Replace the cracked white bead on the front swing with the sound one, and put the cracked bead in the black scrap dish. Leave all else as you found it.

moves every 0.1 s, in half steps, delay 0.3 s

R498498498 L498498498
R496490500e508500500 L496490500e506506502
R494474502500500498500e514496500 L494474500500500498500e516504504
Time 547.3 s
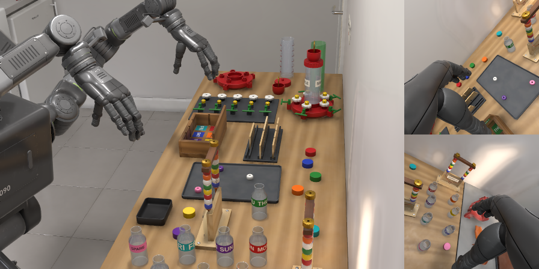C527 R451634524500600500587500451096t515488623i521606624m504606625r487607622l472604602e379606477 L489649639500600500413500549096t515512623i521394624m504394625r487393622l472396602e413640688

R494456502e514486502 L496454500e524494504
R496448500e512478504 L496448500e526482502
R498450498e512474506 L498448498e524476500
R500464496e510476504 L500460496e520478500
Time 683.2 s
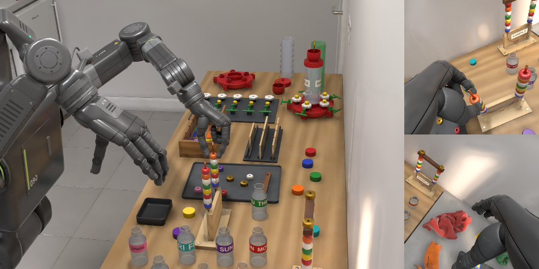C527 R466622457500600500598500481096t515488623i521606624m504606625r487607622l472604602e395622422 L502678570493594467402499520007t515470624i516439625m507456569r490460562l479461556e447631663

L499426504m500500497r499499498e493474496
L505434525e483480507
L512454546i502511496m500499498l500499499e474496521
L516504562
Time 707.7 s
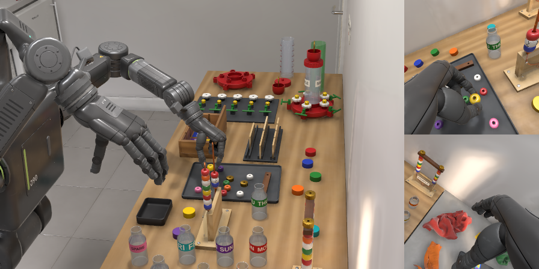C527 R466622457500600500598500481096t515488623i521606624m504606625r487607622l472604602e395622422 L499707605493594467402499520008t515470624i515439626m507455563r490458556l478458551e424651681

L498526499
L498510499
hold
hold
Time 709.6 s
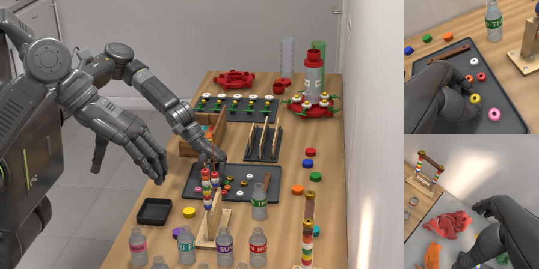C527 R466622457500600500598500481096t515488623i521606624m504606625r487607622l472604602e395622422 L499724607493594467402499520010t516471624i515438626m507455563r490458556l478458551e427652680

Lt500504500i500494500m500502503r500501502l501502502
Lt500502500m500501503r500501506l500501503
Li500497499m500501507r500501505l501502506
Lm500501507l500500504
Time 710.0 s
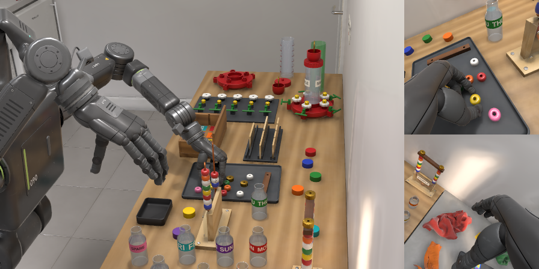C527 R466622457500600500598500481096t515488623i521606624m504606625r487607622l472604602e395622422 L499724607493594467402499520013t516473624i515436626m507455563r490459556l478458551e427652680

Lm500502504r500499504l500500502
Lm500500503l500500502
L498486499
L498466499t499500500r500500502
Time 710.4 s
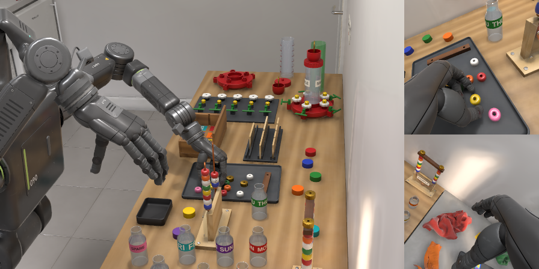C527 R466622457500600500598500481096t515488623i521606624m504606625r487607622l472604602e395622422 L499724607493594467402499520016t516475624i516432625m507457570r490460561l479460556e427652680

L500440494m500499502l500500501
L504418482
L507410465l500501501
L514416446
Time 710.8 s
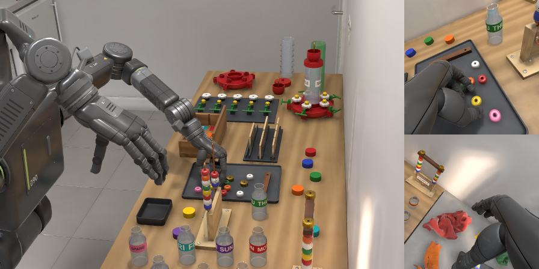C527 R466622457500600500598500481096t515488623i521606624m504606625r487607622l472604602e395622422 L499720607493594467402499520016t515475624i516431625m507457573r490459565l478460558e426651680

L515422433e550466474
L517424430l501500500e557460468
L515430429e552460464
L510446432e550462464
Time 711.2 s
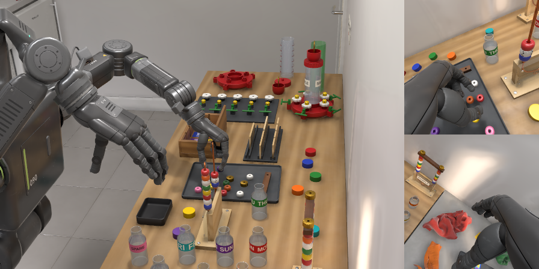C527 R466622457500600500598500480096t515488623i521606624m504606625r487607622l472604602e395622422 L501703598493594467402500520017t515475624i516431625m507456574r490459566l478461559e428649679

L503466434e548472461
L496486436e543482466
L489504442e538488468
L488508454e530492474
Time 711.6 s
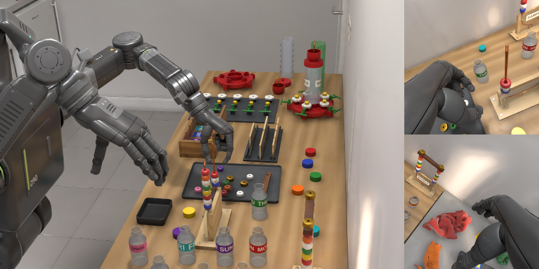C527 R467622457500600500598500480096t515488623i521606624m504606625r487607622l472604602e395623422 L504691584493594467402499520017t515475624i516431625m507456574r490459566l479461559e439641672

L490506465e521492482
L492504472
L494504481
L497500491
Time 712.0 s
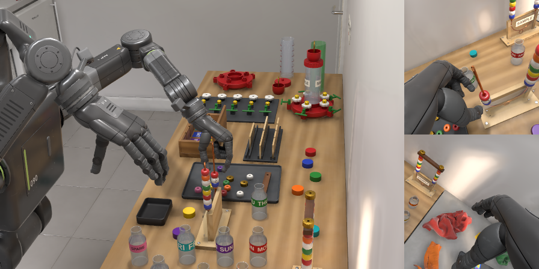C527 R467622457500600500598500481096t515488623i521606624m504606625r487607622l472604602e395622422 L502691573493594467402499520017t515475624i516431625m507456574r490459566l479461559e447637666

hold
hold
L497498501
Lt500497500i499501500
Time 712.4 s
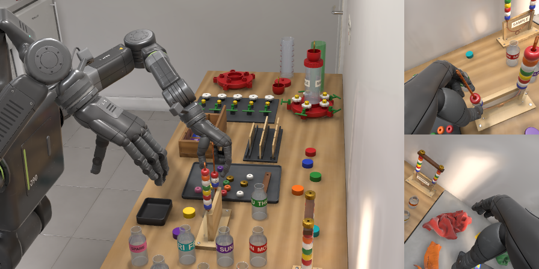C527 R467622456500600500598500481096t515488623i521606624m504606625r487607622l472604602e395622422 L502692570493594467402499520017t515475624i516431625m507456574r490459566l479461559e450637663

Lt500495500i499503500
Lt501495500
Lt500495500i500504500
Lt500496500i500504500
Lt500496500i501504500
Lt500499500i500501500
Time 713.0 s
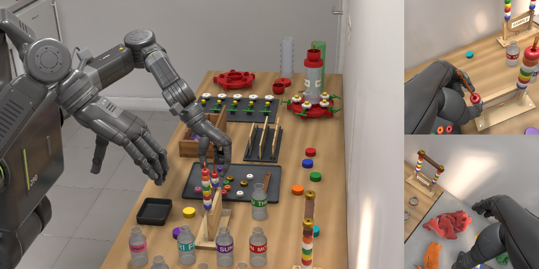C527 R467622457500600500598500481096t515488623i521606624m504606625r487607622l472604602e395622422 L502692570493594467402499520011t515471624i515433625m507456574r490459566l479461559e450637663

Lt501495498i501505498m500500499r500500499
Lt501491497i501509497m500500497r500500497l500500498
Lt501489496i502511497
L498496499m500500497r499500497l501500497
L497476501m500500497r499500497
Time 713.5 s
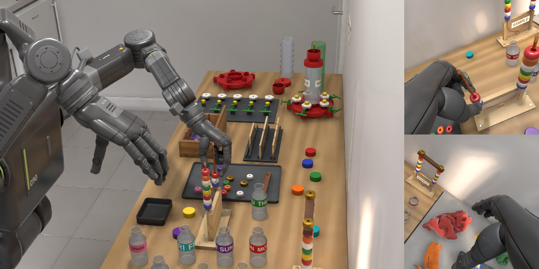C527 R467622457500600500598500481096t515488623i521606624m504606625r487607622l472604602e395622422 L502692570493594467402499520008t515469625i515436625m507456574r490459566l479461559e450637663

L497454501m500500497l501499498
L499434502i501510497m500500497r500500497l500500498
L498426499
L498420499m500500497r500499497l500500498e490466499
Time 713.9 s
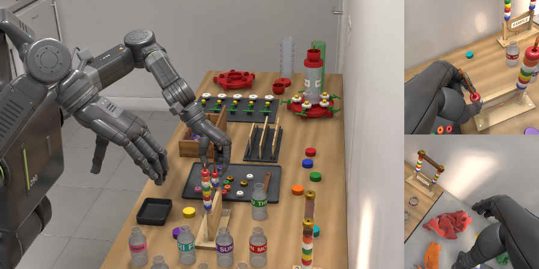C527 R467622457500600500598500481096t515488623i521606624m504606625r487607622l472604602e395622422 L502692570493594467402499520006t516467624i516436625m507456571r490459562l479461557e449636663

L497420501
L497420501m500500497r500499498l500499498
L503424505
L515444526m500499498r500499498
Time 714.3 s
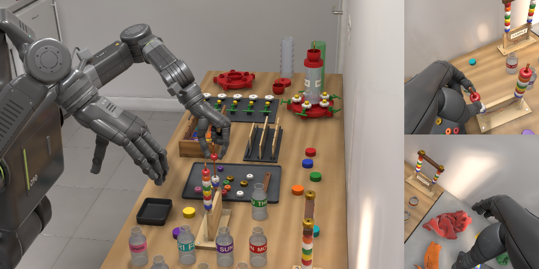C527 R467622457500600500598500480096t515488623i521606624m504606625r487607622l472604602e395622422 L502677570493594467402500520006t516467624i516437625m507456567r490459559l479461554e448631663

L526476549m500499498l500499499
L533522559
L535564560e482536528
L535588555e486538523
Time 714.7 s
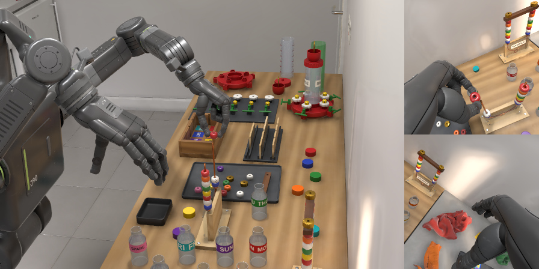C527 R466622456500600500598500481096t515488623i521606624m504606625r487607622l472604602e395622422 L503662571493594467402499520006t516467624i515437625m507456564r490458557l478460552e446627663

L532590550
L531590546
L531590546
L531592548
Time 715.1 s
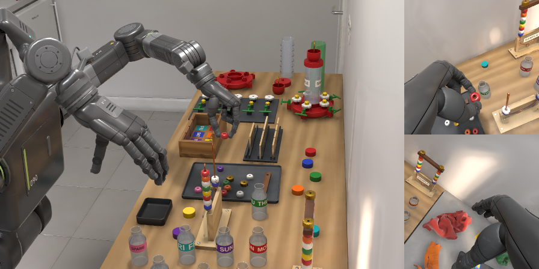C527 R467622457500600500598500481096t515488623i521606624m504606625r487607622l472604602e395622422 L510672583492594467402499520007t516467624i515437625m507455563r490458556l478459551e443633668

L529590545e498526506
L528590543e501522503
L524590537e504524499
L516590528e510526495
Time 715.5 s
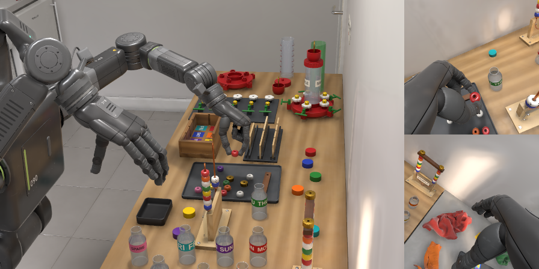C527 R467622457500600500598500481096t515488623i521606624m504606625r487607622l472604602e395622422 L516689592492594467402499520007t516467624i515437625m507455563r490458556l478459551e441642671

L511584518
L506570508
L501556503
L498536499
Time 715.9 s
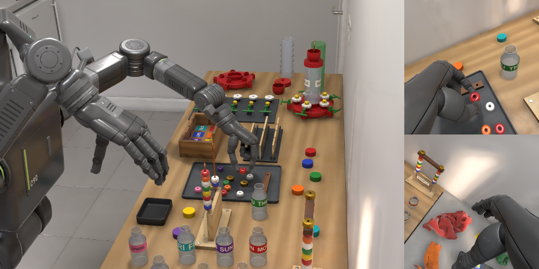C527 R467622457500600500598500480096t515488623i521606624m504606625r487607622l472604602e395622422 L521708600492594467402499520007t516467624i515437625m507455563r490458556l478459551e443646671

L497522501
L498508499
hold
hold
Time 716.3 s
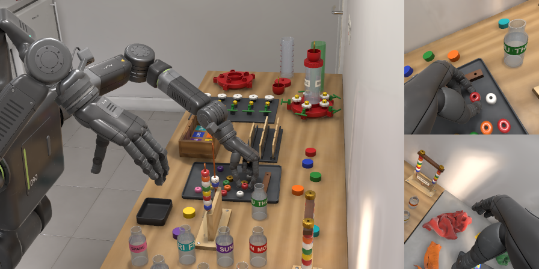C527 R467622457500600500598500481096t515488623i521606624m504606625r487607622l472604602e395622422 L522723602493594467402499520007t516467624i515437625m507455563r490458556l478459551e445650669

hold
hold
Lt500493498i501508498r500499500
Lt500498499i500503499r500499500
Lt500501500i500499500r500501500
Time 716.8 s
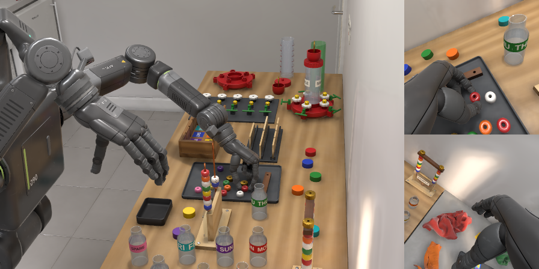C527 R467622457500600500598500481096t515488623i521606624m504606625r487607622l472604602e395622422 L522725602493594467402499520007t516468624i515436625m507455563r490457556l478459551e445651669

Lt500501500i500498500r500501500
Lt500501500i500498500
Lt500502500i500498500
Lt500503500i500498500
Lt500504500m500501503r500501502l500501501
L497494501i500499500m500501506r500503503l500501504
L497472501t500503500i500499500r500501506l500501503
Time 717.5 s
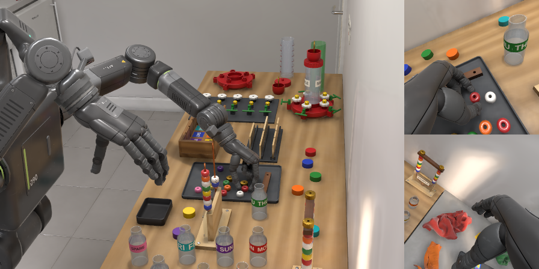C527 R467622457500600500598500481096t515488623i521606624m504606625r487607622l472604602e395622422 L522724602493594467402499520010t515470624i515434625m507455563r490458556l478459551e445651669

L497444497m499500506l501501505
L484418484m499500505r500500503l501501504
L466406468m499500505r500500502l501501504e481468513
L448410454r500500502
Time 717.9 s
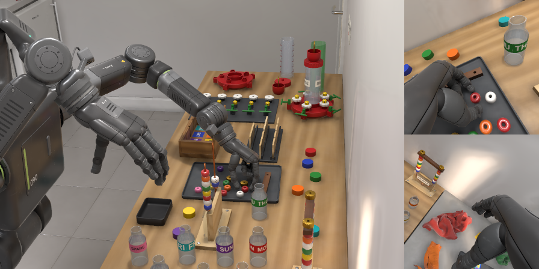C527 R467622457500600500598500481096t515488623i521606624m504606625r487607622l472604602e395622422 L522723602493594467402499520015t515474624i515432625m507456568r490460560l478460554e445650669

L438420444m500500502r500500502
L436432439r500500502
L443440437
L453462432
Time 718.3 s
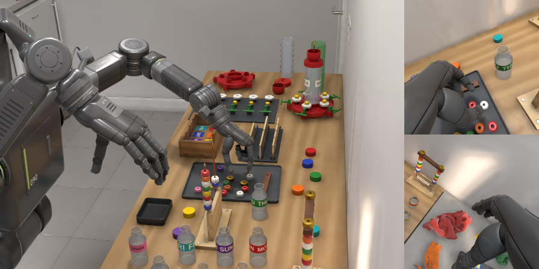C527 R467622457500600500598500481096t515488623i521606624m504606625r487607622l472604602e395622422 L517705596493594467402500520016t515475624i515431625m506456573r490460564l479461559e441645672

L466484430e531480468
L479502436e535480469
L487506449
L490508461
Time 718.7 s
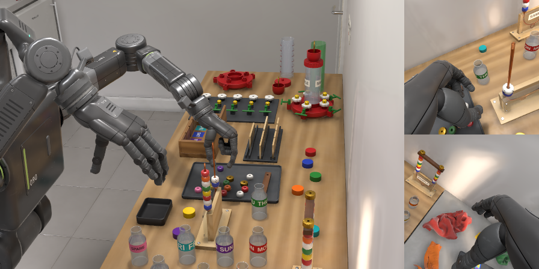C527 R466622457500600500598500481096t515488623i521606624m504606625r487607622l472604602e395622422 L506695585493594467402500520016t515475624i515431625m506457574r490460565l479461559e442642671

L493504470
L495502484
L497500495
hold
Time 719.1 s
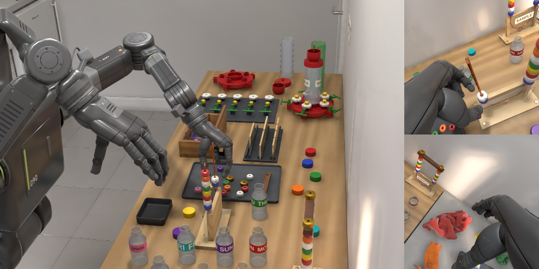C527 R467622456500600500598500480096t515488623i521606624m504606625r487607622l472604602e395622422 L502695572493594467402499520016t515475624i515431625m506457574r490460566l479461559e449639665

hold
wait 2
L497498501
hold
hold
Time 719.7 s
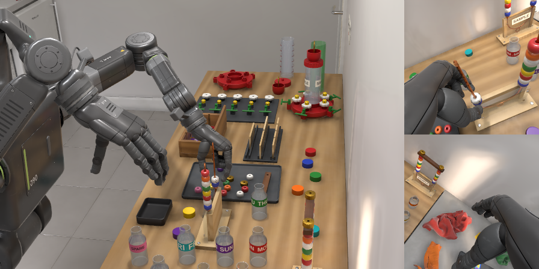C527 R467622457500600500598500481096t515488623i521606624m504606625r487607622l472604602e395622422 L502696570493594467402499520016t515475624i515431625m506457574r490460566l479461559e450639663

L497498501
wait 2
L501498498t500499500i500502500
Lt500497500i500504500
L499498497
Lt500497501i500504500
L498498499t500497501i500504500
Lt500497500i500504500
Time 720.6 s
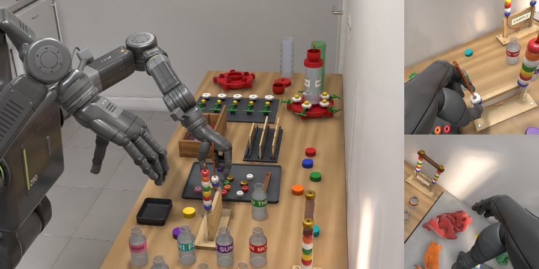C527 R467622457500600500598500481096t515488623i521606624m504606625r487607622l472604602e395622422 L502696570493594467402499520014t515474624i515433625m506456574r490460566l479461559e450639663

Lt500495500i500505500
Lt500497499i500502499
Lt500493498i501506498m500500499r500500499l500500499
Lt501489497i502510497m500500497r500500497l500500497
Lt501489497i502511497l501500497
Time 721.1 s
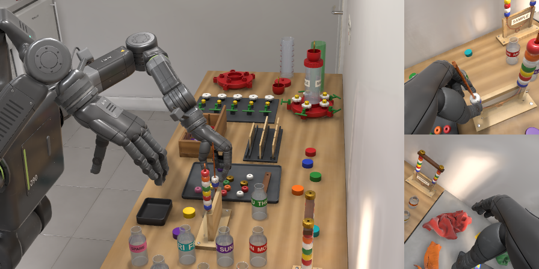C527 R467622457500600500598500481096t515488623i521606624m504606625r487607622l472604602e395622422 L502696569493594467402499520009t515470625i515437626m506456574r490460566l479461559e450639663

L499496502t501489497m500500497r500500497
L497476501m500500497r500500497l501499497
L497454501t501489497m500500497
L497432501m500500497r500500497l500500498
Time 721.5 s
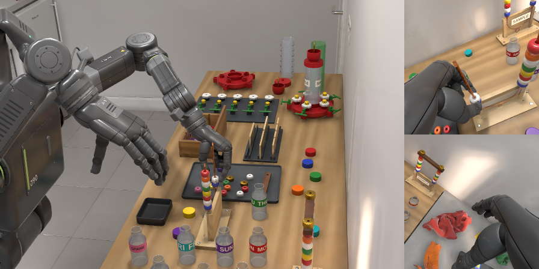C527 R467622457500600500598500481096t515488623i521606624m504606625r487607622l472604602e395622422 L502696569493594467402499520007t515469624i516438625m506456572r490460563l479461557e450639663

L497424501m500500497r500500497l500500498
L497420501e489466501
L497420501m500500497r499499498l500499498
L497420501
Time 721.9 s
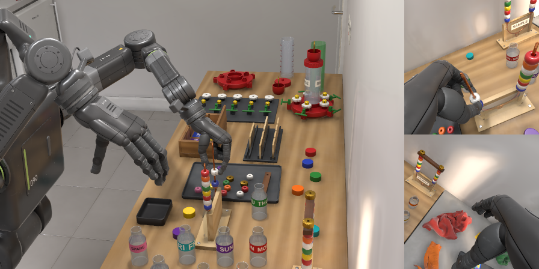C527 R467622457500600500598500481096t515488623i521606624m504606625r487607622l472604602e395622422 L502690570493594467402499520007t515469624i516438625m506456569r491460560l479460554e449636663

L497420503m500500497l500499499
L485426508500508500500m500499498r500498499l500499499
L467438512500516500500
L439472520500530500500
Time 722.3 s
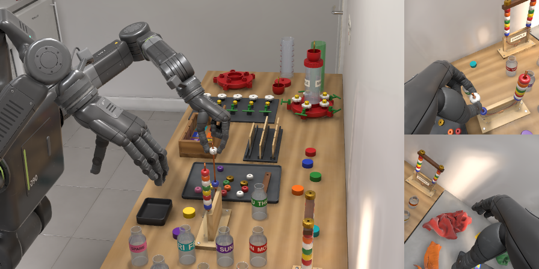C527 R466622456500600500598500480096t515488623i521606624m504606625r487607622l472604602e395622422 L502672569493594467402499520007t516469624i516438625m506456565r490460557l479460552e448630663

L416510525500542500500e455530548
L410546525500548500500e452542550
L414562518499552502500
L423576511499556502500
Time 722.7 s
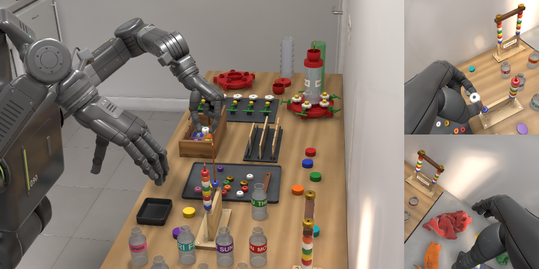C527 R467622456500600500598500481096t515488623i521606624m504606625r487607622l472604602e395622422 L497661571491594467404500527007t515469624i516438625m506455563r490458556l478459551e444629666

L430580507499558502500
L433586506500556500500
L436586504500554500500
L438588503500558500500
